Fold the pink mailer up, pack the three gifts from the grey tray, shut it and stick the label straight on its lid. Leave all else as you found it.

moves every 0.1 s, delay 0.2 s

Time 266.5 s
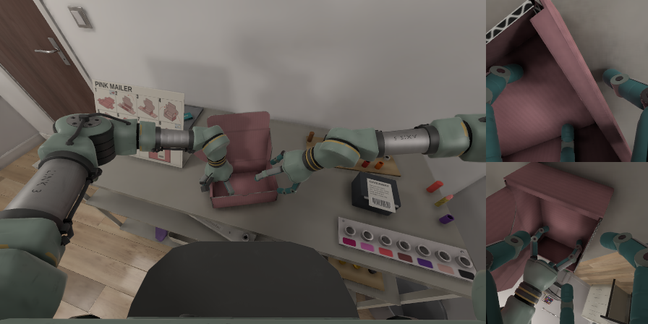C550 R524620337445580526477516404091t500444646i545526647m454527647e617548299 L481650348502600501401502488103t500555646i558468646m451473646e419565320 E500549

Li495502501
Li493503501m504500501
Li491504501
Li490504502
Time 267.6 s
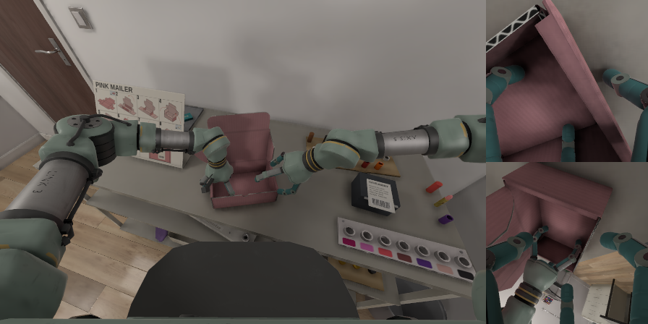C550 R524621337445580525478515404089t500447646i545526647m454527647e617548299 L481650347502600501401503488101t500555646i554469646m449473647e420566320 E500549

Li484507501
R496498498499501499500t500494500i506503500m495503500 L497507497m510498501
R487493495494504496500t500486500i513507500m487507500 L497498496499499503500
R478489491489507492500t500480500i519511500m481511500 L496485495t500498500i496502500m505502500
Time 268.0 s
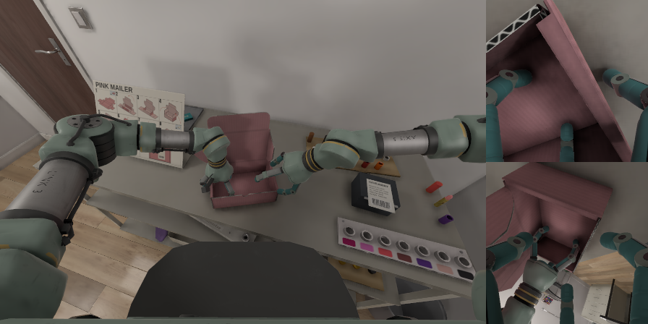C550 R524621337446580525478515404090t500447646i545526647m454527647e617548300 L481650347503600501401503488094t500555646i546473646m452472647e420566320 E500549

R473488487485508489500 L496464495t500496500i497503499m505505499
R476491484485506488500t500490500 L495445496t500498500i507498500m497503499
R483495485488498488500t500496500 L493435493501500499500
R491499487491490489500 L486439488501500496500
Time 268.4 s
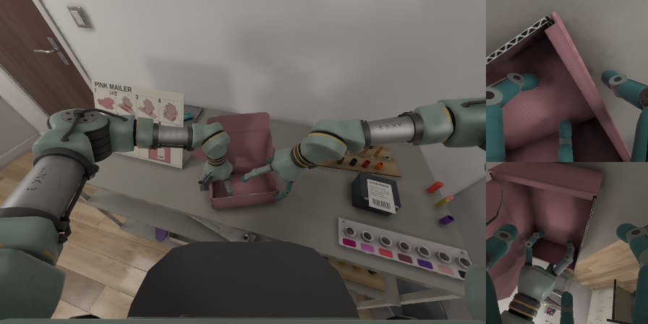C550 R517618333455587518471505404131t500427647i564537647m436537647e609543304 L480644345500600500401500487083t500553646i539476646m458474647e419563319 E500549

R496504489492484490500 L472452479501500489500
R498506490492482490500 L458467474502501483500
R498508491491482490500 L452479474505505481500
R497509491492482490500 L457485479509511484500
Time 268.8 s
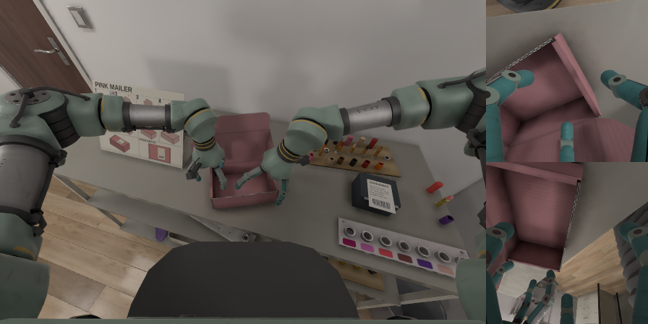C550 R514619329465594504482497402135t500424647i565538647m435538647e599538311 L474625341507600501401507488089t500553646i545474647m454474647e409550317 E500549

R498510492492482490500 L471490488514520491500
R500513493493484491500 L484494495518527497500
R501521497494488494500e475509511 L492496499521531501500e483496484
R502530502496493496500 L494497502522532502500e485496485
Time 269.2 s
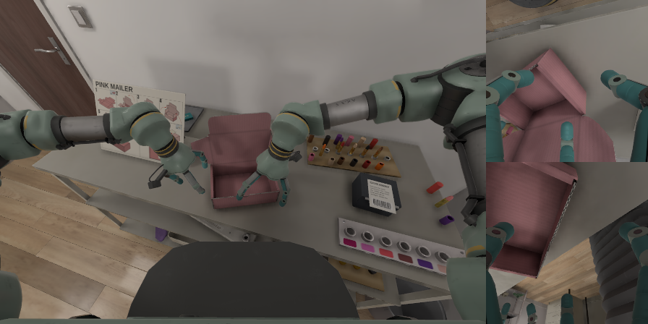C550 R515622326478597488502488401135t500424647i565538647m435538647e592537315 L462620336525596510403525504090t500553646i545474647m454474646e386552301 E500549

R500537507 L493497503522532502500
R499540511 L493498503522532502500
R498541514 L493498504523532502500
R498538517 L493498504523531502500
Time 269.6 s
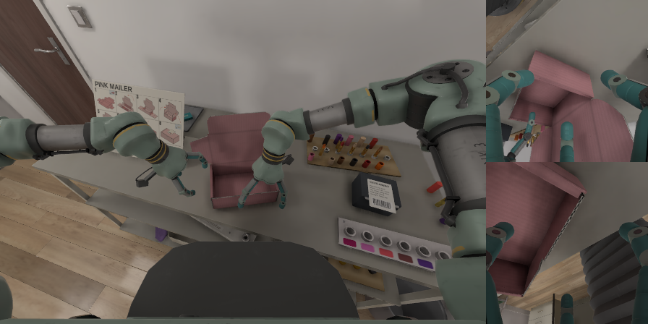C550 R514632327484597481510483402135t500424647i565538647m435538647e583540318 L459619337530592524413517546090t500553646i545474647m454474646e379551295 E500549

R498527519 L494498505523532502500
R498517518 L494498508521530502500e488502485
R499511512 L494498516518526502500e493499491
R500510506 L493497525514519502500e498498498
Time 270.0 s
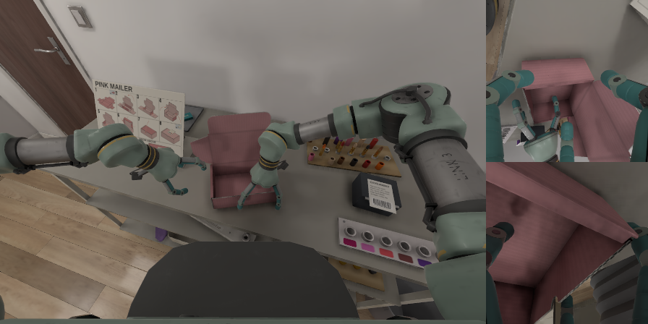C550 R514644333484597481510483402135t500424647i565538647m435538647e580550320 L457618339540585535436498577090t500553646i545474647m454474646e373552288 E500549

R501510502 L494498530509511501500e504499506
R501511501 L496498529e507499511
Ri500499500 L499499519
L501499510500500500500
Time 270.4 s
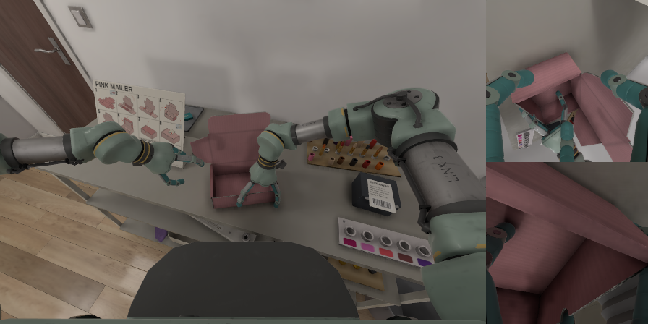C550 R513647336484597483510484402135t500426647i566539647m435538647e578553321 L455618348546580538454484588090t500553646i545474647m454474646e372552286 E500549

Ri499498500 L501500503
Rt500496499
Rm500499500
Rt500495499i499498501
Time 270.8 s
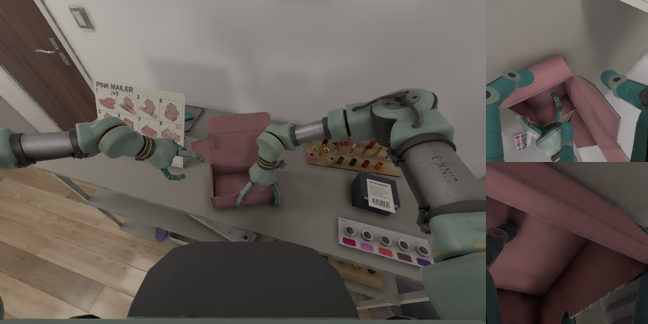C549 R513648337484598485510486401134t500428647i566539646m434538647e577553322 L455618352547580538455484588090t500553646i545474647m454474646e373552289 E500549

Rt500494500
Rt500494499i499497501 L501500501
Rt500493499 L502500501
hold
R502508498496499500500t500493499
Ri499499500
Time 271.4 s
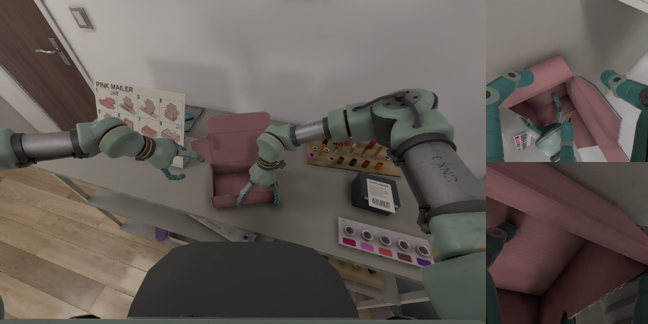C549 R513648338484598485510487401134t500426647i566537647m434537647e577553322 L455618352547580539455484588090t500553646i545474647m454474646e373552289 E500549

Ri499500500
Ri500501500
Rt500496499i501502500
L503499504
Rt500497499 L506499511
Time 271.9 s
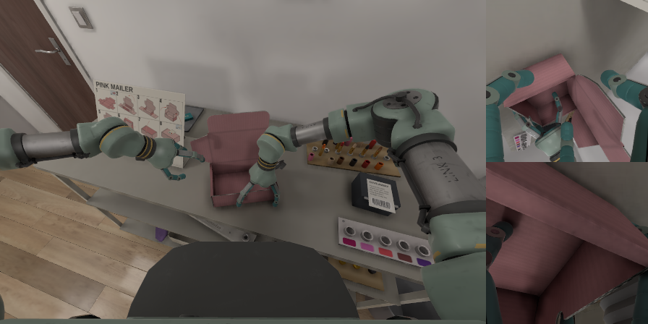C550 R513648337483598486511488401135t500423647i565536647m434537647e578554322 L455618352547580538455484588090t500553646i545474647m454474646e373552289 E500549

L516499512500499500500
Rt500498500 L528499509
Rt500499500 L530499497
L523499485
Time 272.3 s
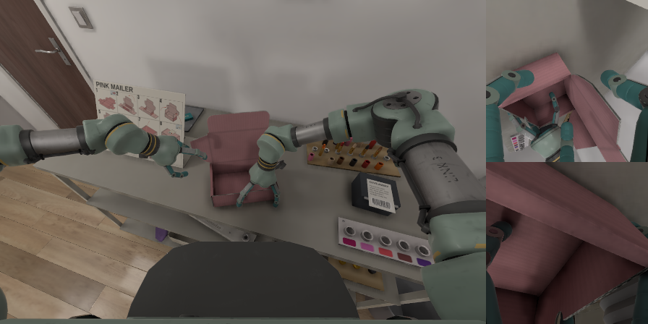C550 R513648337483598486511488401137t500422646i566538647m434537647e578554322 L457618355547580539455484588090t500553646i545474647m454474646e375552291 E500549

Rt500499500 L512500476e500500500
Rt500499500 L508501472
L510503472
Rt500500501 L514504473
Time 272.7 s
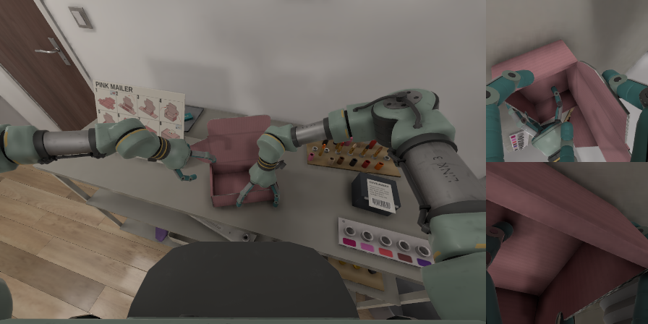C550 R513648337483598486511488401136t500423646i566538647m434537647e578553321 L465618350546580539454484587090t500554646i545474647m454474646e378553295 E500549

L522505476t500497500
L529504479
L536500488t500495501
Rt500501500 L539497499t500495501e529502528
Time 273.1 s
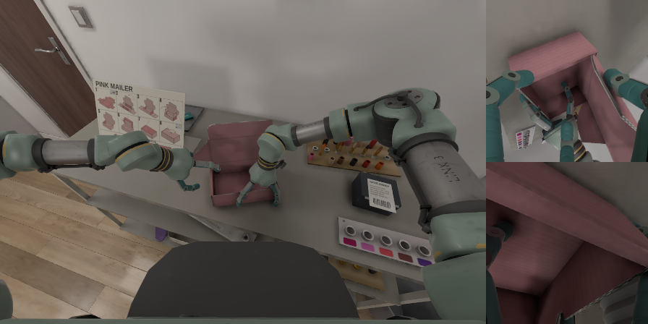C550 R513647338483598486511488401136t500423647i566538647m434537647e578553321 L469620342546580539453484587091t500556646i545474647m454474646e378555295 E500549

L540494513e534497531
L538493524t500496500e537492531
L532494532e533494526
L524495538
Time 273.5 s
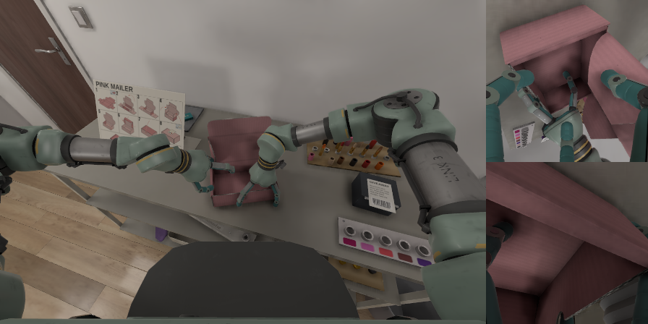C550 R513648338483598486511488401136t500424646i566538647m434537647e578553321 L482619342546580539453484587090t500553647i545474647m454474646e387556303 E500549

Rt500501501 L515497538
Rt500502501 L507500532t500501500
L502501521t500502500
L500500511t500503500
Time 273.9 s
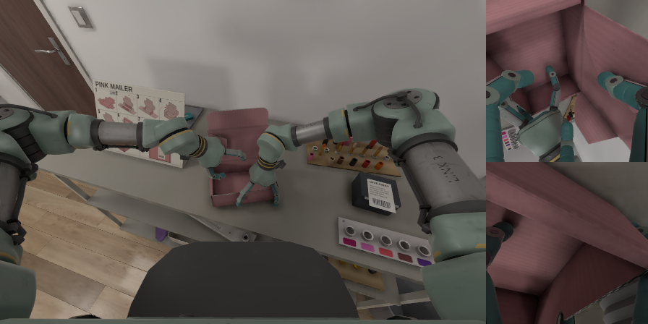C550 R513648338483598486511488401136t500424646i566538647m434537647e578553321 L489618354546580539454484587087t500549647i545474647m454474646e396554310 E500549

Rt500503501 Lt500505500
L500499500
Rt500504502 L500498488t500506500
L498498471t500507500
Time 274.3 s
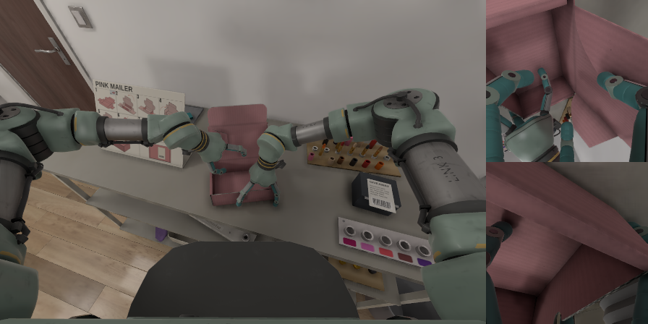C550 R513648338483598486511488401136t500423646i566538647m434537647e578553321 L489618358546580539454484587087t500549647i545474647m454474646e398555311 E500549

Rt500505502 L492499456e484500489
L484502450t500505500
R502500497 L479505450
R502491498t500505501 L480508451t500501500
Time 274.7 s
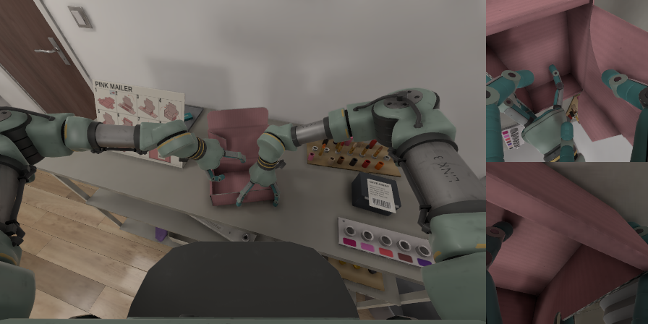C550 R513648338483598486511488401136t500423646i566538647m434537647e578553321 L488618348546580539454484587091t500555647i545474647m454474646e395555309 E500549

R504482487495500499500 L479503457499505498500t500498500
R505473469 L475494465498510496500t500497500e464496466
R506461462t500498500 L468486474496514493500t500497500e460484458
R505448468t500497499 L463483481493513492500
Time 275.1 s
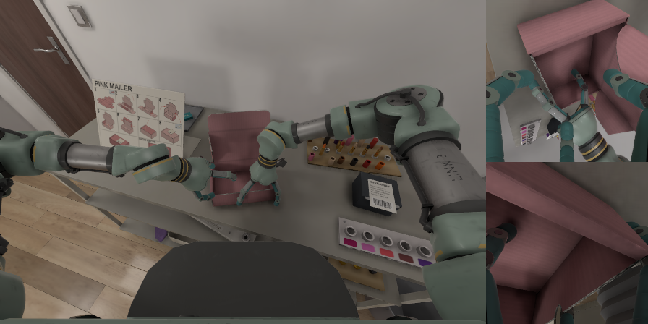C550 R513644335484597483511485402133t500428647i566538647m434537647e578552320 L480619332548579538456485588091t500556647i545474647m454474646e386557301 E500549

R503447482 L460483489490510491500
R502455490 L459484497487507492500e472492461
R502470495 L462486500487506492500e480499469
L469488500488505494500
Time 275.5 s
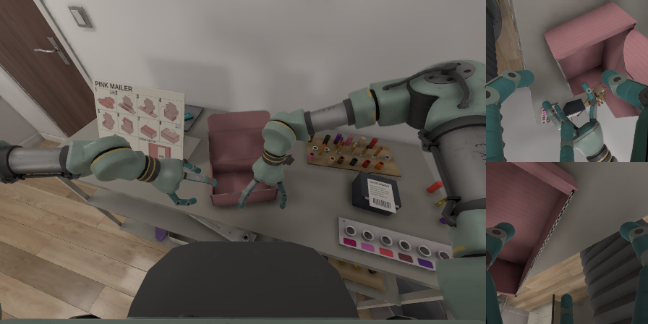C550 R515630326484597483511484402135t500425647i566538647m434537647e584540318 L469615326558577525467494594090t500554647i545474647m454474646e372552287 E500549

R501494498 L478491499491504495500
L489493498
R501499498 L496497498498502499500
hold
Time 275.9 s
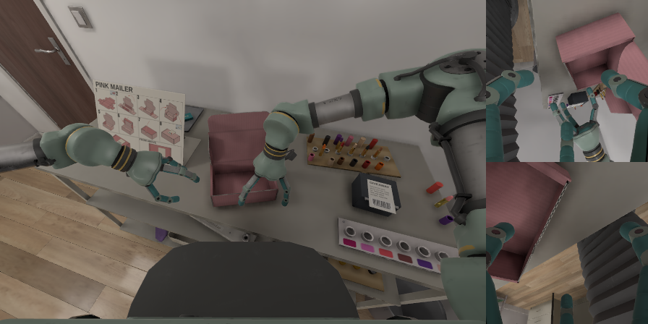C550 R515624325484597482511483402135t500425646i566538647m434537647e586536317 L457612326566575510473511596090t500554647i545474647m454474646e366552276 E500549

hold
hold
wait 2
R502499498 L502498498
hold
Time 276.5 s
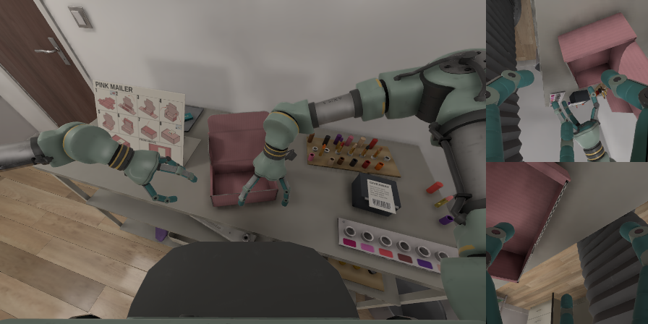C550 R515624325484597482511483402135t500425646i566538647m434537647e586536317 L456612326566574509474512596090t500554647i545474647m454474646e365552276 E500549

hold
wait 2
R501497499 L501497498
R501490499e498492500 L501490498e501492502
R501481499e498483500 L501481499e501483502
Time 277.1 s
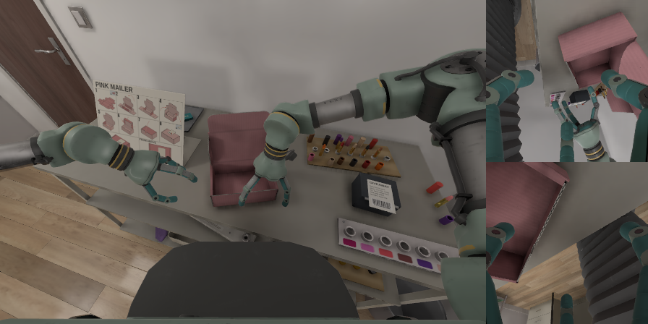C550 R515624325484597482511483402135t500425646i566538647m434537647e586536317 L457611326566574509474512596090t500554647i545474647m454474646e365552276 E500549

R501472499e498475500 L501472499e501475502
R501469499e499473500 L501469498e501473502
R501472498e499476501 L501472498e501474502
R501480498e498481502 L501479499e502478503
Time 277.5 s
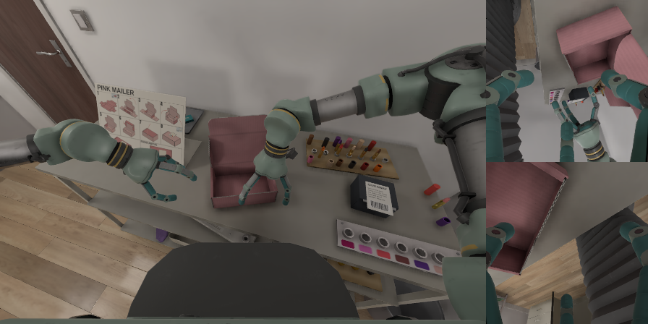C550 R515622325484597482511483402135t500425646i566538647m434537647e586535316 L457609326566574509474511596090t500554647i545474647m454474646e365552275 E500549

R501489499 Le502485503
hold
hold
hold
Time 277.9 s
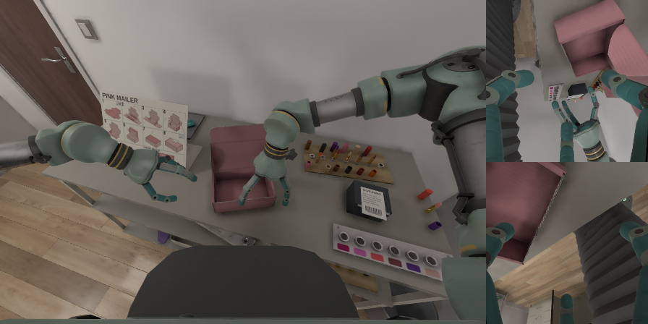C550 R515623325484597482511483402135t500425646i566538647m434537647e586535317 L456611326566574509474511596090t500554647i545474647m454474646e365552276 E500549

hold
hold
B500501499
B499504495
B496509488
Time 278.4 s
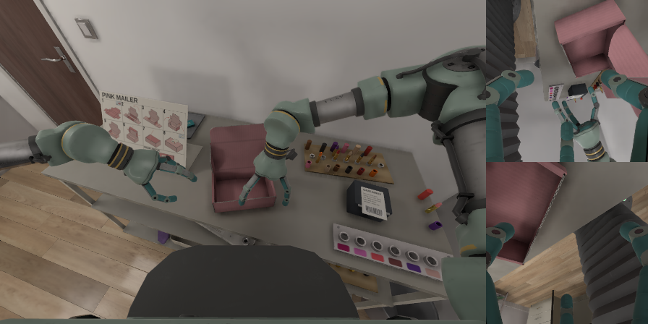C550 R515623325484597482511483402135t500425646i566538647m434537647e586535317 L457611326566574509474512596090t500554647i545474647m454474646e366551276 E500549

B493515480
B491522472
R498498497 B489529465
B487535457
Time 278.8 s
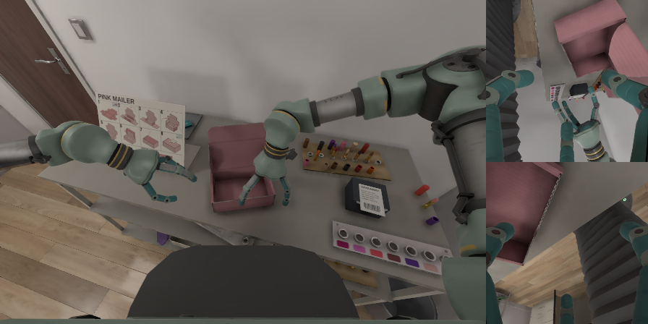C550 R515623324484597482511483402135t500425646i566538647m434537647e585535316 L456611326566575509474512596090t500554647i545474647m454474646e364551275 E500549

B484540450
B483545443
B482550437
B481555431
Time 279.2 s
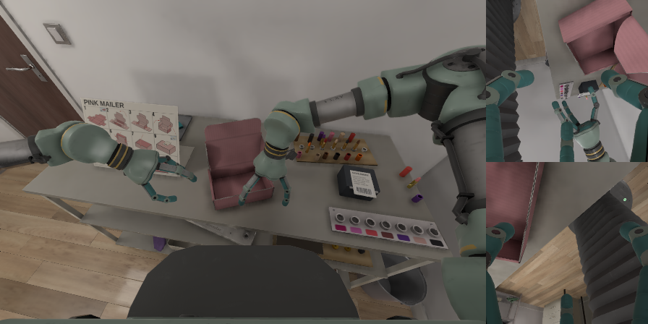C550 R515623325484597482511483402135t500425646i566538647m434537647e585535317 L456610326566574509474511596090t500554647i545474647m454474646e365551275 E500549

B479559426
B478563422
B477566418
B476569415
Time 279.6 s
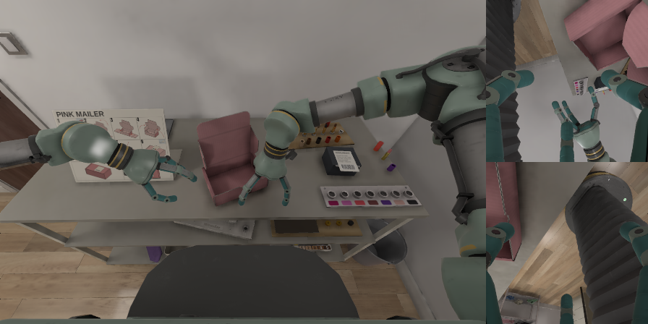C550 R515623325484597482511483402135t500425646i566538647m434537647e585535317 L456610326566574509474512596090t500554647i545474647m454474646e365551276 E500549

B476571412
B475572410
B475573409
B475574409
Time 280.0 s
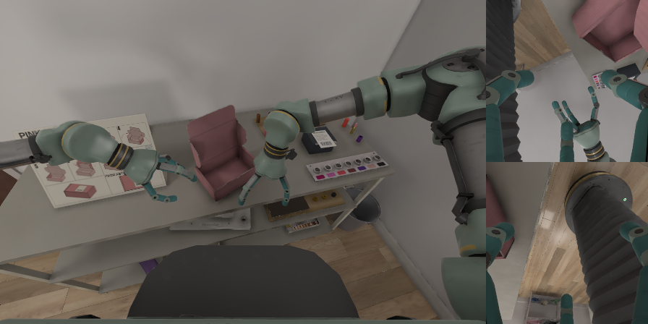C550 R515623325484597482511484402135t500425646i566538647m434537647e585535317 L456610326566574509474511596090t500554647i545474647m454474646e365551276 E500549

B476574409
L500499499 B476573410
B476571411
B476569414
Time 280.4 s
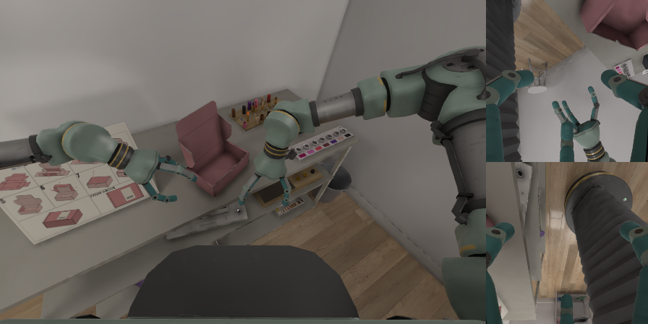C550 R515623325484597482511483402135t500425646i566538647m434537647e585535317 L456610326566574509474512596090t500554647i545474647m454474646e365551276 E500549

B477566417
B478563421
B479560425
B480556430
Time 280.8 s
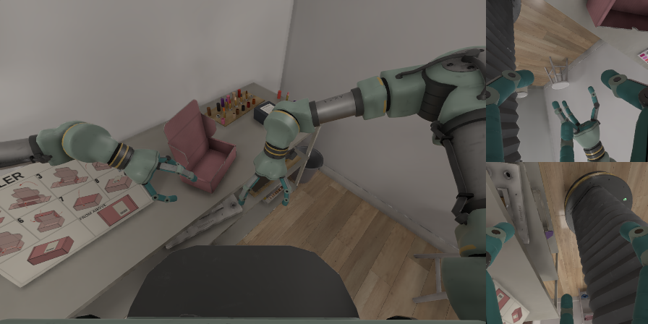C550 R515623325484597482511483402135t500425646i566538647m434537647e586535317 L457611326566574509474512596090t500554647i545474647m454474646e366551276 E500549

B482552436
B483546442
B485541449
B486535455
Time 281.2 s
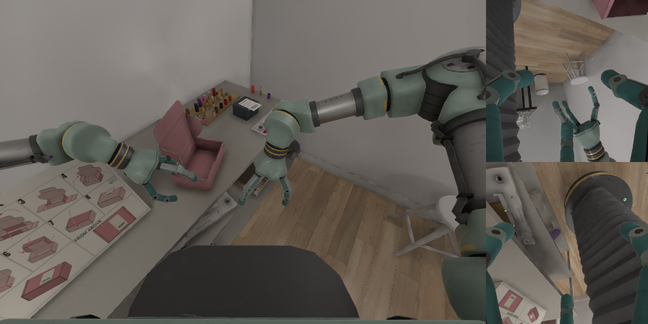C550 R516623325484597482511483402135t500425646i566538647m434537647e586535317 L457611326566574509474512596090t500554647i545474647m454474646e366551276 E500549

B488530463
B490523470
B493517478
B496511486
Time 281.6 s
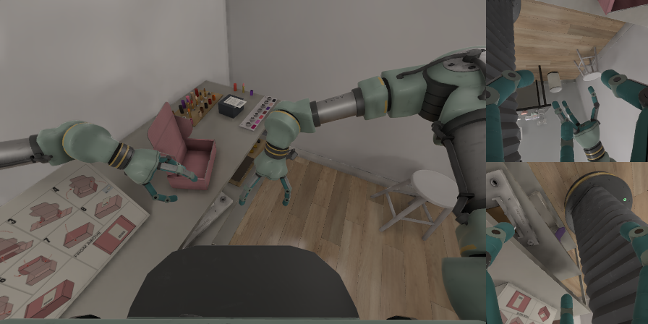C550 R516623325484597482511483402135t500425646i566538647m434537647e587535317 L457611326566574509474512596090t500554647i545474647m454474646e366551276 E500549

hold
hold
hold
hold
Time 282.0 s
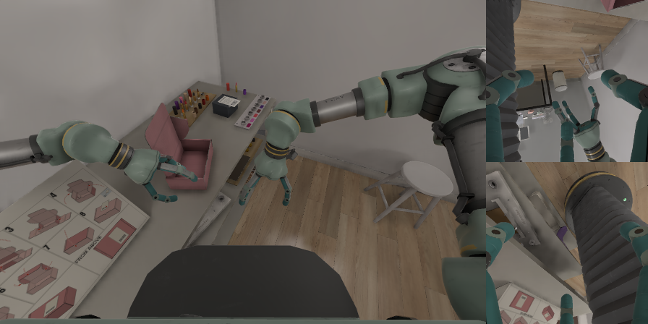C550 R516623325484597482511483402135t500425646i566538647m434537647e587535317 L457610326566574509474512596090t500554647i545474647m454474646e366551276 E500549

hold
hold
hold
hold
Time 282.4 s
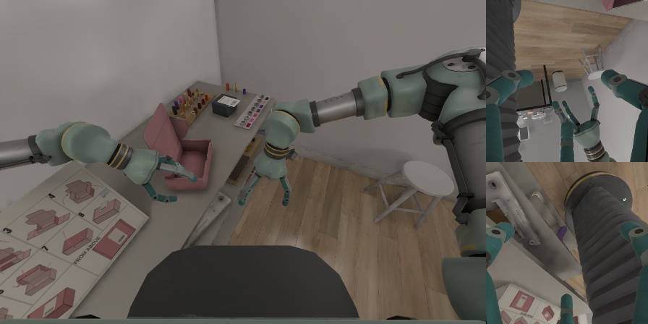C550 R515623325484597482511483402135t500425646i566538647m434537647e585535316 L456610326566574509474512596090t500554647i545474647m454474646e365551275 E500549

hold
hold
E508499
E531499
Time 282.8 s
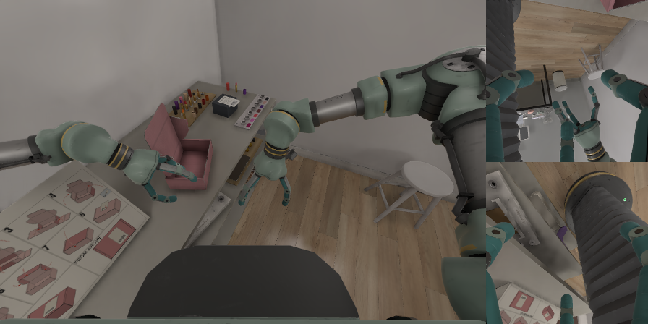C550 R515623325484597482511483402135t500425646i566538647m434537647e586535317 L457611326566574509474512596090t500554647i545474647m454474646e366551276 E500549

E565497
E599496
E622496
E627496
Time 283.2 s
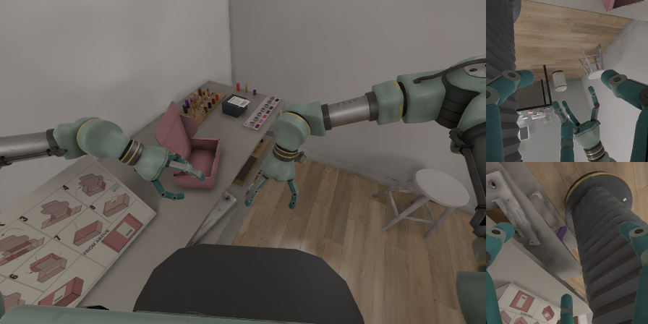C549 R524623323482597483502483401135t500425646i566538647m434537647e593535308 L465611329567574503483512598090t500554647i545474647m454474646e370551288 E505549

E612496
E579497
hold
hold
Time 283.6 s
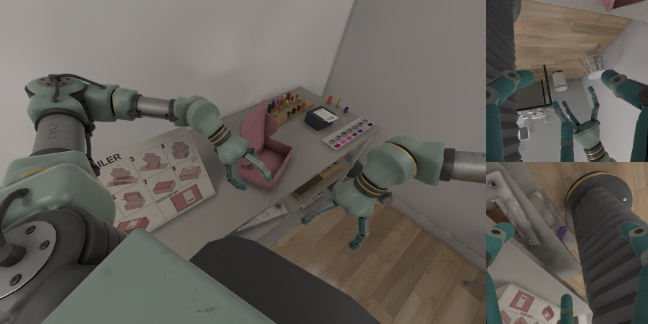C549 R561623304477597492461483410135t500425646i566538647m434537647e618535262 L511611335562574475525512596090t500554647i545474647m454474646e407551336 E530548

hold
hold
hold
hold
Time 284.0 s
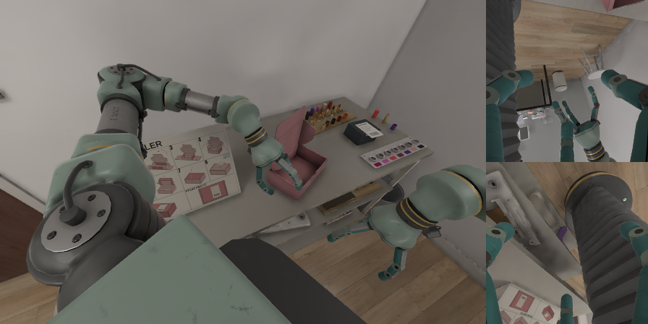C548 R575624290476597497443483420135t500425646i566538647m434537647e622536237 L532611330555574462545512589090t500554647i545474647m454474646e431551353 E542547

L498496500501500501500i499500500m501500500
L492482511504502506500t500495500i496502500m504503500
L485467523507504512500
L479455534509505516500t500495500i496502500m504503500
L477454538510506518500t500497500i495503500m505503500
L476458542512511517500t500488498i485509497m516509497
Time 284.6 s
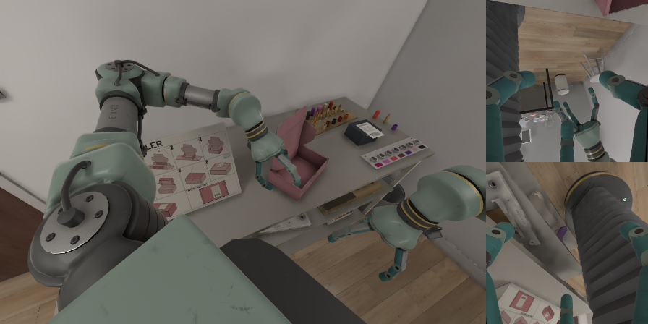C548 R576624290476597497443483420135t500425646i566538647m434537647e622536237 L530607333550579464546511588084t500550647i543475647m457475646e431548353 E542547

L476464546515517515500t500496499i495503499m505502499
L475471550517524512500t500502500i503498500m497498500e519468500
L475477553518529511500t500506501i508495501
L475481555518532510500
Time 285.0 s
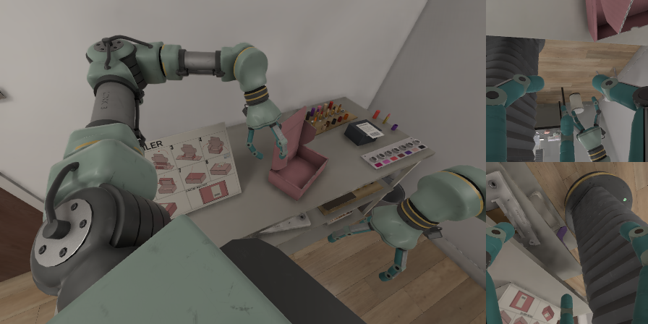C548 R576624290476597497443483420135t500425646i566538647m434537647e622536237 L522593348530591471554509584061t500541646i533481645m468482645e434538353 E542547

L475483555518533510500
L473486555518533509500
L470488553518533509500
L465491551515533506500
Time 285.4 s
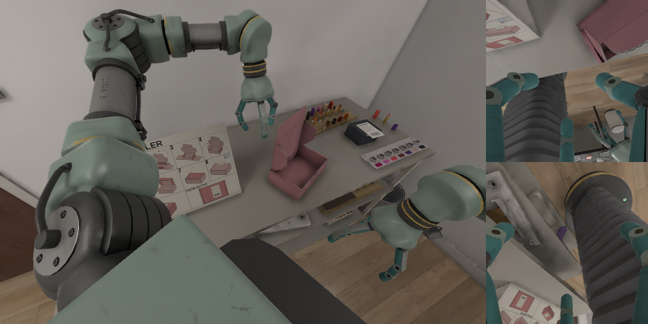C548 R576623290476597497443483420135t500425646i566538647m434537647e622536236 L513586367512598483579501561077t500547647i540477646m460477646e439528353 E542547

L460494548512534504500
L454498544508534503500e485507498
L450501540506534502500
L447504536505534502500e478517498
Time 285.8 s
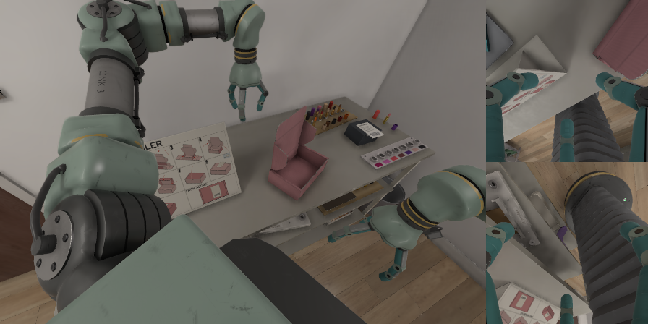C548 R575623290476597497443483420135t500425646i566538647m434537647e622536236 L501583386501600499597499526077t500547647i540476646m460477646e439524351 E542547

L446506532504535501500
L444510527503533502500
L443513523502531502500e477519495
L441517517500529503500e477521494
